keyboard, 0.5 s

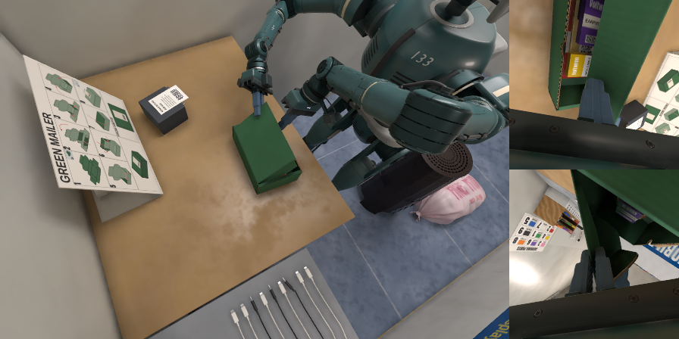R 58 621 473, 6 30 -95, 64 72 27, 6. L 129 623 432, -47 86 -20, -79 -51 -33, 0. Base. Camera 766, 7 91 41, 100 -7 0

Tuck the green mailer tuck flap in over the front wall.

R> d14 f25 w6 k6 j15 L> d9 f33 w4
